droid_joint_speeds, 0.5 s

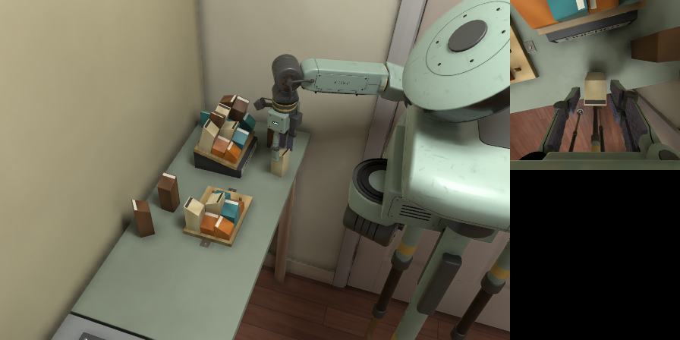R joints 109 106 -70 126 -66 97 36, 491 -239 88, 0 -1 -100, -26 -96 1, 50. Torso joints 551. Base. Camera 309 713 932, 19 -70 -69, -96 -28 2

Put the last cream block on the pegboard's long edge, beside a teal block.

[0.00, 0.00, -0.01, 0.00, 0.00, -0.01, 0.00, 0.77, 0.001, 0.000, 0.000, 0.000]
